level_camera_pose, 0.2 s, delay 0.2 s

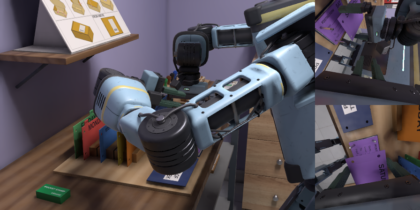R 96 406 1103, 0 100 0, -95 0 32, 104. L 58 304 988, 87 30 39, 32 -95 1, 22. Base. Camera 1357, 0 31 95, 100 0 0
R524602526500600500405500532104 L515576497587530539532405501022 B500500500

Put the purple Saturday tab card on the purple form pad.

R524603526500600500405500532094 L515576496587532538534406501022
